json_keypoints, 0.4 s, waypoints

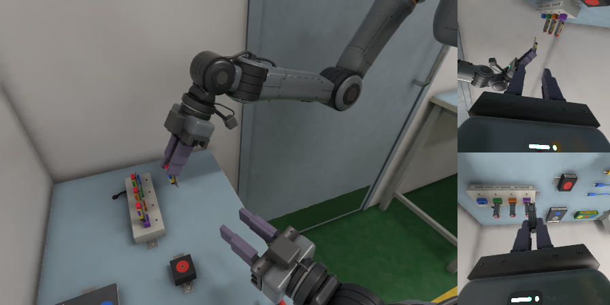R 686 -192 187, 52 10 -85, -18 98 1, 16. L 625 -9 173, 32 -95 -1, 94 32 -12, 36. Base. Camera 767 232 547, -36 -71 -61, -90 44 2
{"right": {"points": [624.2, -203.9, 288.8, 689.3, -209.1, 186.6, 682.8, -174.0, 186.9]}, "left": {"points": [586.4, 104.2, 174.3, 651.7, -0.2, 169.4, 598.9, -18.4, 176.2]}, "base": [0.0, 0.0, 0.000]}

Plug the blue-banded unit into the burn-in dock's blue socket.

{"right": {"points": [667.2, -333.4, 244.2, 737.3, -345.8, 147.1, 738.0, -325.8, 147.1]}, "left": {"points": [586.8, 103.5, 174.3, 651.9, -1.0, 169.7, 599.1, -19.1, 176.5]}, "base": [0.0, -0.2, 0.000]}
